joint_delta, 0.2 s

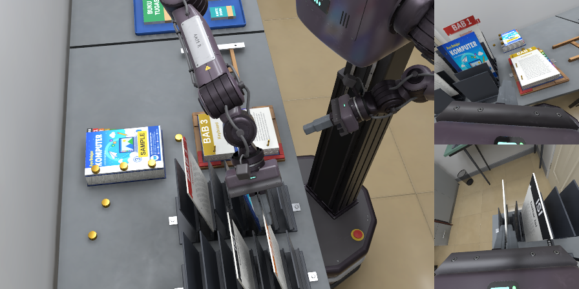R joints 67 8 -86 83 -44 -14 -86, 461 217 239, 13 66 -74, 85 -46 -26, 3. L joints -55 44 -51 130 37 2 150, 183 56 173, 75 -43 -51, -63 -69 -35, 0. Torso joints 878. Base. Camera 852 582 1252, -34 -47 -82, -81 58 0

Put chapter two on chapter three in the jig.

R499502499502504499498497 B500500500
